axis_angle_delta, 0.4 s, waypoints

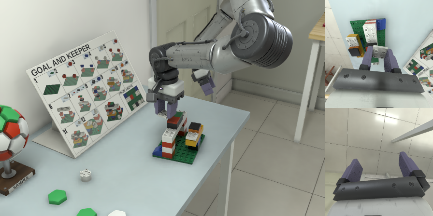R -101 -195 684, -37 36 -85, 37 90 22, 94. L 197 302 892, 1 0 -100, 71 -70 0, 31. Base. Camera 393 1302 1492, -16 -85 -50, -98 19 -1

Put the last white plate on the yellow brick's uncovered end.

left position: -8.4 -1.4 1.9; rotation: 0.01 0.04 1.00 8.8; gripper: 0.0
base: 0.0 0.0 0.0
